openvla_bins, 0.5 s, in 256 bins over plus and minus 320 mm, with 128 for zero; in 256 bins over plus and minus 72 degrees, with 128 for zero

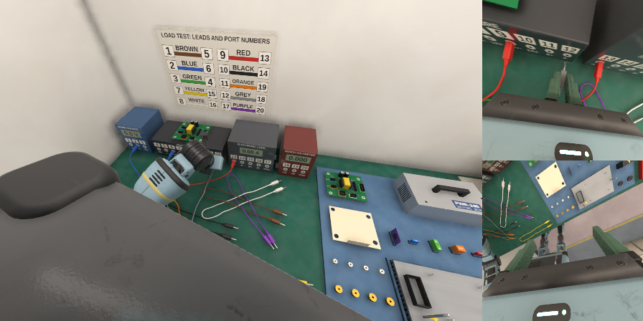R 340 -2 170, 0 68 73, 89 34 -32, 110. L -108 20 752, 11 17 98, 97 17 -14, 11. Base. Head 28 47. Camera 617, 0 -68 -73

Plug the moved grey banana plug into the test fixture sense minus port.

128 128 128 128 128 128 255 130 123 133 127 127 127 13 128 128 128 128 128
